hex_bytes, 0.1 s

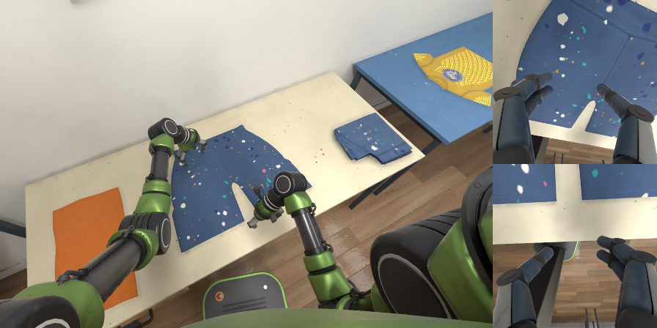R 66 821 254, 0 100 0, 86 0 50, 66, tips 0 -42 145, 12 41 146, -12 41 146. L -220 820 527, 0 100 0, 76 0 65, 66, tips 0 42 145, 12 -41 147, -12 -41 147. Base. Head -10 59. Camera 1772, 0 86 51, 100 0 0

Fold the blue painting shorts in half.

80080080080080080079C80080080080080080080080080080080080080080080078A8008008008008008008008008008EE6EB7ED800800
